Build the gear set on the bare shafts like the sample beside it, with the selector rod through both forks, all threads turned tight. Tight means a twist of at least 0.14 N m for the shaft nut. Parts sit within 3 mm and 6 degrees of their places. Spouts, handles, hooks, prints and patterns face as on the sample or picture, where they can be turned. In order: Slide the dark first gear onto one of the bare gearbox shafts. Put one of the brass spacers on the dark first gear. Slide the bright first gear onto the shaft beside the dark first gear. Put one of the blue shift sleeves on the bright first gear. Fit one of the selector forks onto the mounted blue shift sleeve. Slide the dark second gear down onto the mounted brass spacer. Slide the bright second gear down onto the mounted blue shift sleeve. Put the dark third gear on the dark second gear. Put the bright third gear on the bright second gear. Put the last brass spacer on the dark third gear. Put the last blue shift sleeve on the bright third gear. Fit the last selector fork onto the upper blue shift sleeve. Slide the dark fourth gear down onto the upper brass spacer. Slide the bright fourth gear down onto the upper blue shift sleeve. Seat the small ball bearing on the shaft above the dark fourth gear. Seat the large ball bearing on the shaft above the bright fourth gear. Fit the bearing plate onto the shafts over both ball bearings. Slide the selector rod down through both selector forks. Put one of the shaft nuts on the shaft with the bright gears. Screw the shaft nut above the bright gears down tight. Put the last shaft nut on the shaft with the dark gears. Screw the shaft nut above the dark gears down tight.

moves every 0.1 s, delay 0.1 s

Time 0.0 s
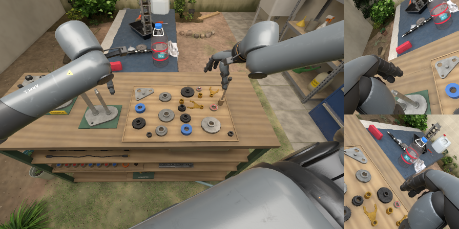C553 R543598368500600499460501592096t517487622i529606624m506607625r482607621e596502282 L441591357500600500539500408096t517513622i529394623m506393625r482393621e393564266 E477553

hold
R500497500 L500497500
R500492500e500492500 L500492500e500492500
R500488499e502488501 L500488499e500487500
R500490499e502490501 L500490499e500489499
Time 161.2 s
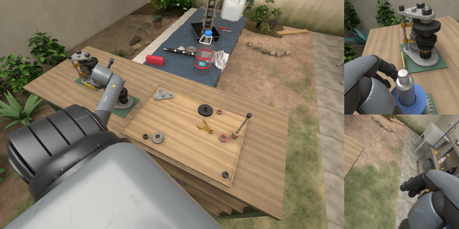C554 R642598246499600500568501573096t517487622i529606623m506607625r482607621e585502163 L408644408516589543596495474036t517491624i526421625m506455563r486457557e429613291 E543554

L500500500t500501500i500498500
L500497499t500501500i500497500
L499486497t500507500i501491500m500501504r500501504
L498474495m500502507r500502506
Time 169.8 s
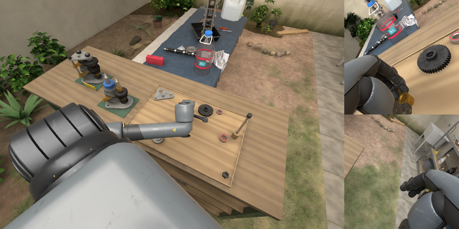C554 R642598246499600500568501573096t517487622i529606623m506607625r482607621e585501163 L520661366503599510477510403013t517467623i525435624m506439623r487458557e431607306 E543554

L491524497500505500500
L499519499
L501514500
L500509499
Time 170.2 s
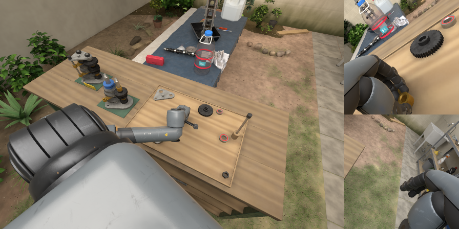C554 R642598245499600499568501573096t517487622i529606623m506607625r482607621e585501163 L517671365503599509470510405013t517467623i525435624m506439623r486458556e425605304 E543554

L499504499
hold
hold
hold
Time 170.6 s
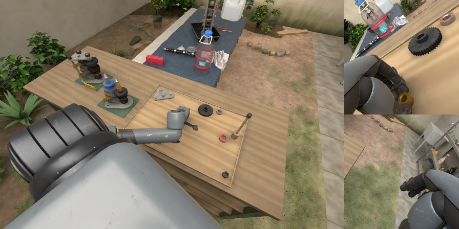C554 R642598246499600500568501573096t517487622i529606623m506607625r482607621e585501163 L517673365504599510470511405013t517467623i525435624m506439623r486458556e426606303 E543554

Lt503484495i499511497m500506498
L500500500t501495498i500504499m500502499
L500499500t500501500i500499500m500499500
Lt500501500m500498500
L500498501t500501500i500498500m500498500
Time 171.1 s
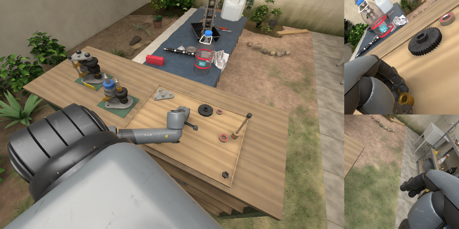C554 R642598246499600500568501573096t517487622i529606623m506607625r482607621e585501163 L517673365504599510470510405016t517469623i525434625m506438623r486458556e426606303 E543554

L500496501t500502500i500498500m500497500
L500488500t500506500i501494500m500494500r500501502
L500481500500499500500t500510500i501493500m500491501r500501505
L500482500500494500500i500495500m500492501r500501505e501498502
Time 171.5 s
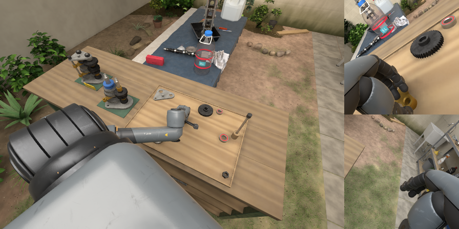C554 R642598246499600500568501573096t517487622i529606623m506607625r482607621e585501163 L517669365504599510470510405025t517473623i526429625m506434623r487458558e425606303 E543554

L500488500500488501500r500501506e507505499
L501494500500484501500r500501505e514511496
L501498500500483500500r500501504
L501499500501482500500
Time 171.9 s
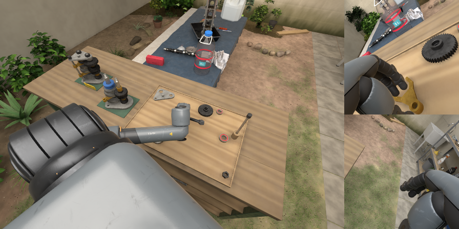C554 R642598246499600500568501573096t517487622i529606623m506607625r482607621e585502163 L517664365501599510489510401037t517480623i526426625m506427624r487460565e428608303 E543554

L500499500500482501500r500500501
L500499500500482501500r500500501
L501499500500482500500
L501499500500483500500
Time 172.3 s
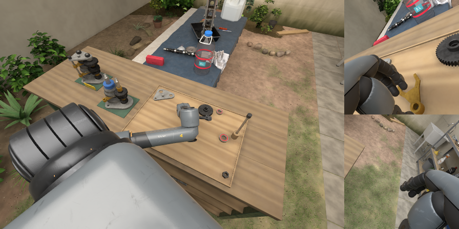C554 R642598246499600500568501573096t517487622i529606623m506607625r482607621e585502163 L516664365498599510516510402037t517480623i526426625m506427624r487460566e437613300 E543554

L501499500500482500500
L500500500500482501500e522506500
L500499501500482501500
L501499501500483500500
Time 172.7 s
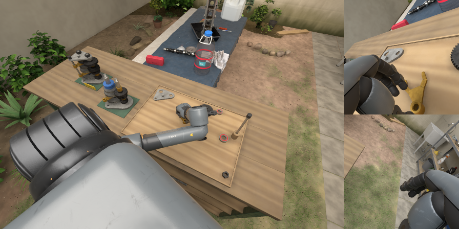C554 R642598246499600500568501573096t517487622i529606623m506607625r482607621e585502163 L516664365495599509543510410037t517480623i526426625m506427624r487460567e447617299 E543554

L501499500500483500500
L500498500500483500500
L500499500500484501500
L500499500500487501500
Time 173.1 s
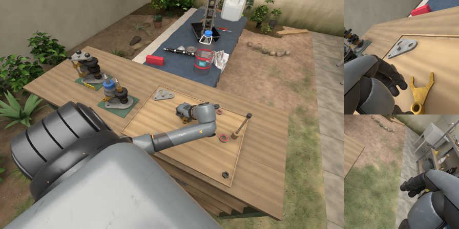C554 R642598246499600500568501573096t517487622i529606623m506607625r482607621e585502163 L517663365493599507567510427037t517480623i526426625m506427624r487460567e459619298 E543554

L500500500500491500500
L500500500500495500500
hold
hold
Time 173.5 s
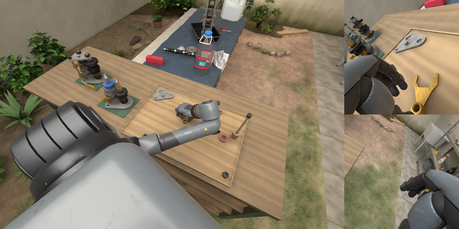C554 R642598246499600500568501573096t517487622i529606623m506607625r482607621e585502163 L517663365492599507573510433037t517480623i526426625m506427624r487460567e462619297 E543554

hold
L500509501
L501517501500499500500
L501519501
L500516500
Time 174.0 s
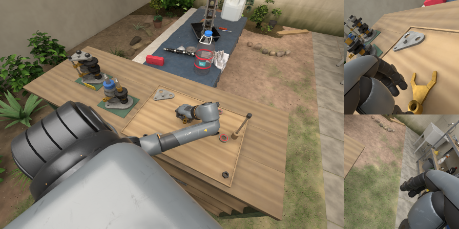C554 R642598246499600500568501573096t517487622i529606623m506607625r482607621e585502163 L517668366492599507574510434037t517480623i526426625m506427624r487460567e463619297 E543554

L500513500e499500502
L499508500
L499503500
hold
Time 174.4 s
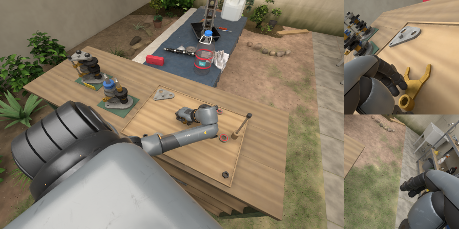C554 R642598246499600500568501573096t517487622i529606623m506607625r482607621e585501163 L517673366492599507574510434037t517480623i526426625m506427624r487460567e463619298 E543554

Lt500500501
hold
L500501500
L500503500
L500500500
hold
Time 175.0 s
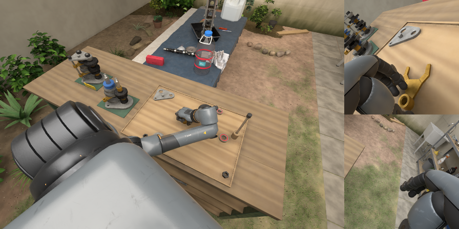C554 R642598246499600500568501573096t517487622i529606623m506607625r482607621e585502163 L517673366493599507574510433036t516479624i526426625m506427624r487460567e463619298 E543554

hold
hold
Lt501500500
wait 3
Lt500497500i500502500m500501501
L500501500t500491500i499507500m500507501
Lt500487500i499512500m500512500
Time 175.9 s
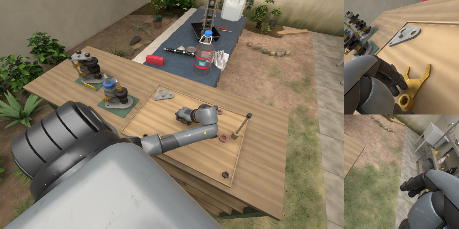C554 R642598246499600500568501573096t517487622i529606623m506607625r482607621e585501163 L517673366492599507574510433035t517479624i526427625m506428625r487460567e463619298 E543554

Li499511500m500511500
Lt501494498i500502499m500503498r500500499
Lt502487495i500504498m500503497r500500497
Lt503478491i499508496m500507495
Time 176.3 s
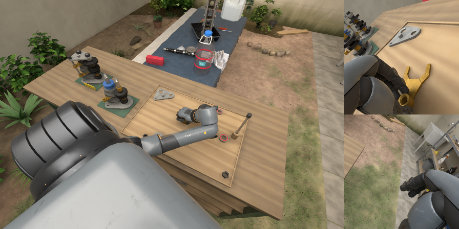C554 R642598246499600500568501573096t517487622i529606623m506607625r482607621e585501163 L517673366492599507574510434017t516471624i525436625m506438625r487460567e463619298 E543554

Lt502478492i499511496m500508496r500500497
L500499500i499513496m500509497r500500497
L500489500r500500497
L500477501500501500500t503480493m500509497r500500497
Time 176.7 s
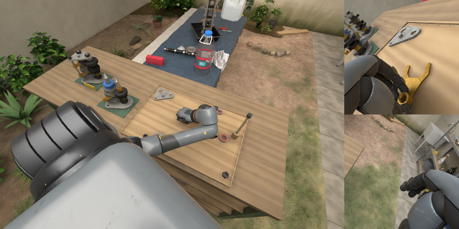C554 R642598246499600500568501573096t517487622i529606623m506607625r482607621e585501163 L517673366492599507574510434014t516467622i525435624m506438623r487460563e463619297 E543554

L498464501501503500500r500500497
L497455500502505500500
L495450500503508501500t503479492i499513496r500499498e483496507
L491447501503512501500e478494510
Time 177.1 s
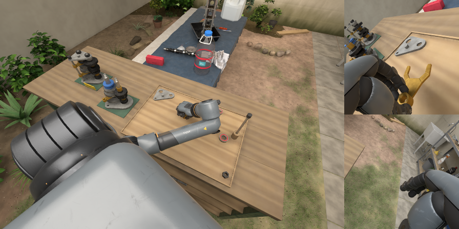C554 R642598246499600499568501573096t517487622i529606623m506607625r482607621e585501163 L516658366493599509571511430014t516467623i525435624m506439623r487460559e460619298 E543554

L487447501503513501500e474494509
L483449502504513501500r500499499e473492508
L478450503504514501500e469490507
L474452504504514501500e465488505
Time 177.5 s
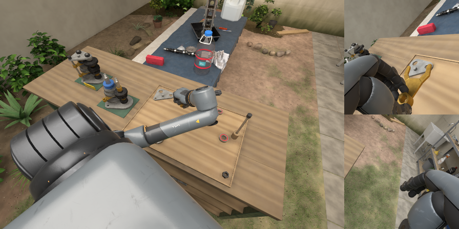C554 R642598246499600500568501573096t517487622i529606623m506607625r482607621e585501163 L511635366494599515556516419014t516467622i525435624m506439623r487459558e449616302 E543554

L469456505504514500500r500499499e461487500
L464460505504514499500e457485494
L459464506504513499500e454483486
L456468506504513500500
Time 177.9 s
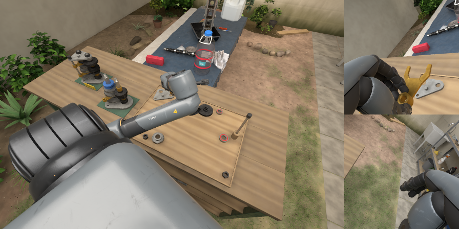C554 R642598245499600500568501573096t517487622i529606623m506607625r482607621e585501163 L497615369498597522537521410014t516467622i525435624m506439623r486457557e431610302 E543554

L453472507504510500500
L452476507502506499500e476494465
L452482508501502500500e513522459
L453488508e545540460
